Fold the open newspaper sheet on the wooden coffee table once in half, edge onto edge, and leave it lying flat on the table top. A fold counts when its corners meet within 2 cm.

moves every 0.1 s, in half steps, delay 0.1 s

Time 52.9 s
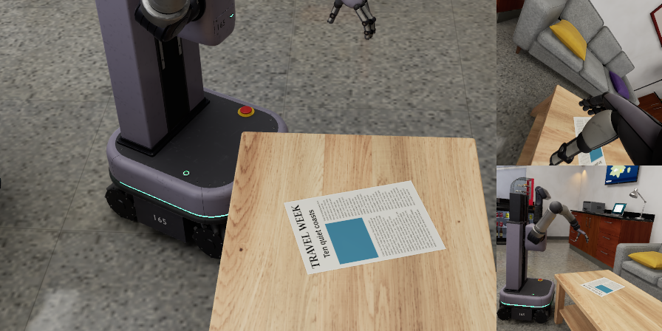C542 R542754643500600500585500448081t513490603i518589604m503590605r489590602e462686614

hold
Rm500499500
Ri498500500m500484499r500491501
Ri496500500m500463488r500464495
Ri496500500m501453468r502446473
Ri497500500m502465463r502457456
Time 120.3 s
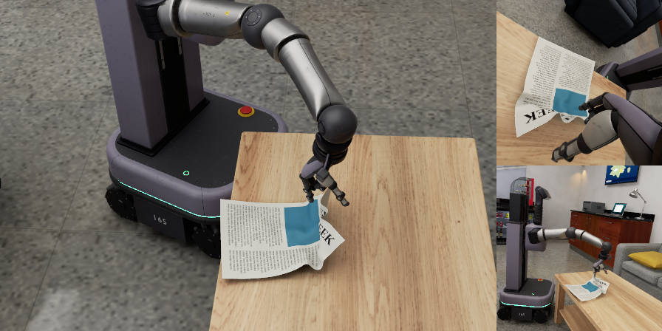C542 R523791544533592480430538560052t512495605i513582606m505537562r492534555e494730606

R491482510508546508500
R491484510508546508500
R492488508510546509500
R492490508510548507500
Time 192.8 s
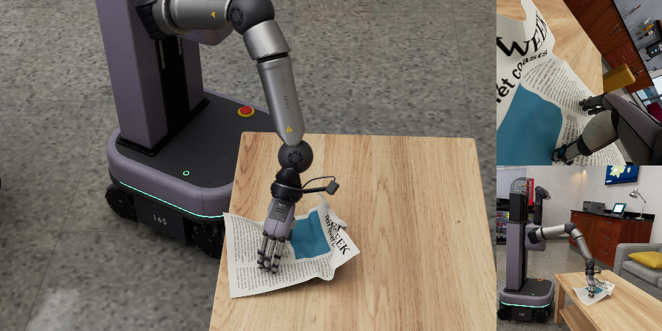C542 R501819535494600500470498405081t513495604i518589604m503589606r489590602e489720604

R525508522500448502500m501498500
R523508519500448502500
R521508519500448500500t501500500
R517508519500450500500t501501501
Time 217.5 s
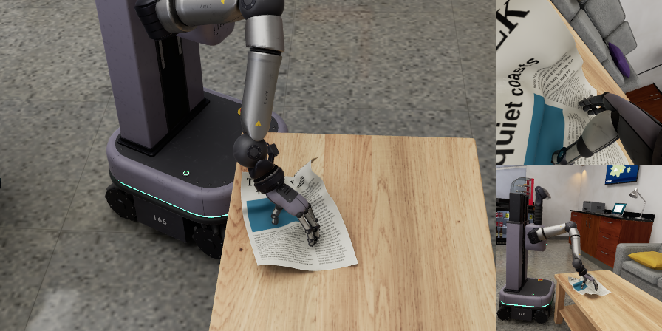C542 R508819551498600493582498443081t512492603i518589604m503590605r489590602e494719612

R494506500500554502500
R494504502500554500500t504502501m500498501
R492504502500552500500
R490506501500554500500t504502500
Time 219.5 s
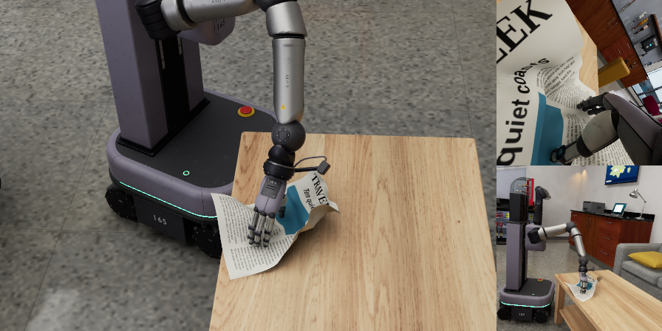C542 R494818551494600501453498412079t514493603i518580606m504588605r489590602e501722624

R474504504502534500500t499501500
R482506505502524500500i499498500m500501500
Rt499500500i499499500
R494504504
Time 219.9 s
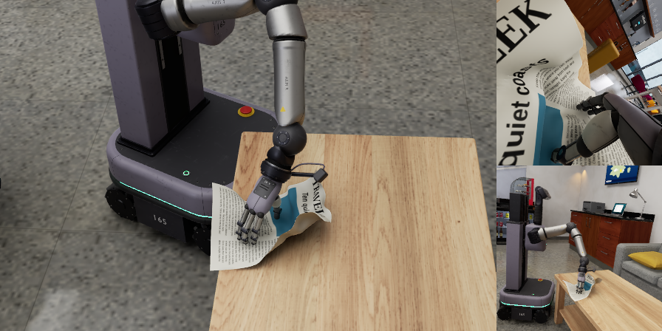C542 R491818551494600502438498422078t513494603i518579606m504589606r489590602e501723623

hold
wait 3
R498504502
R500496500500500500500
R498490502
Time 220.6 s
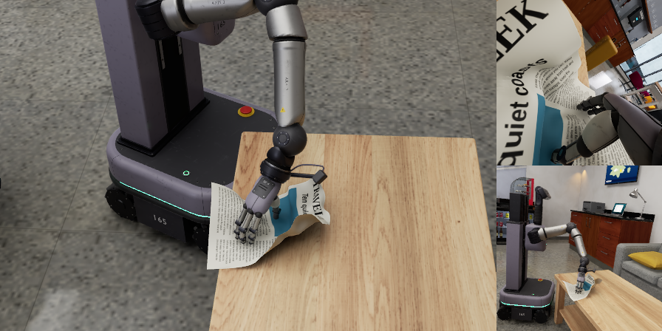C542 R490819552494600502437498422079t513493603i517579606m504589606r489590602e501723623

R498478502500502500500
R498462502t499498501i500503500
R500444502500500500500t500497501i501509499
R504424504500496500500t500497500i501509498
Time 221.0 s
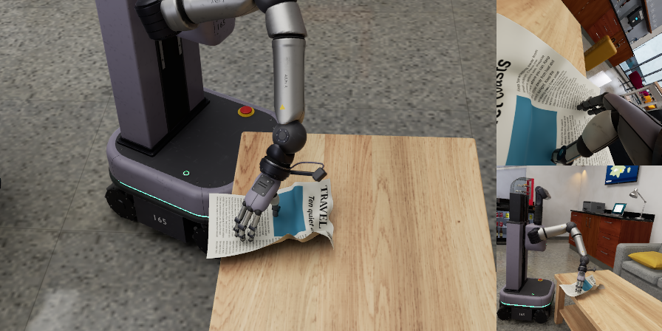C542 R490815552494600503436498423081t513492604i517581606m504589606r489590602e500719624

R506414506500490500500
R506420508500478500500i500503499
R508432508500466500500
R509442511500458500500
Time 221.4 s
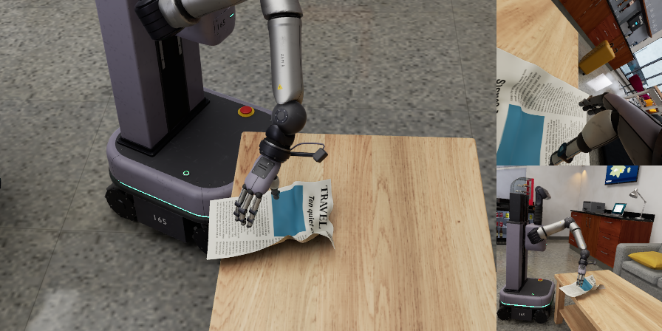C542 R491802552494600502442498418081t513490603i518589604m504589606r489590602e497709629

R511448511502454500500
R511454513502454500500
R513460513500454500500
R513464515500454500500
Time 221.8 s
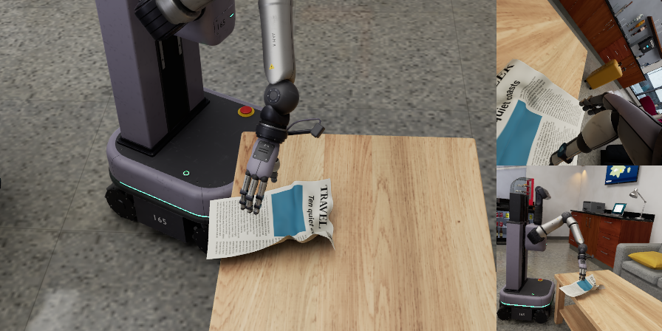C542 R493794554493600501465499406081t513490603i517589604m504589606r489590602e492701632

R515468517500454500500
R517472517500454500500
R519478519500456498500
R519482519502458498500
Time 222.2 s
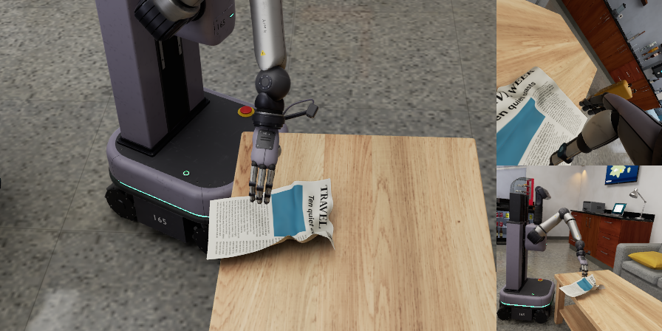C542 R495789556493600499490498400081t513490603i517589604m504589606r489590602e486694634

R517486517502462498500
R513492515500470500500
R509494511500480500500
R506496506500488500500
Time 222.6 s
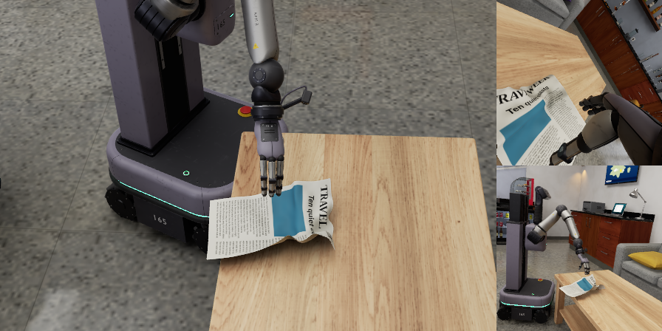C542 R498787559494600498512499401081t513490603i517589604m504589606r489590602e482691634

hold
hold
hold
R510500495t500502501i500496501m500498500r500498500
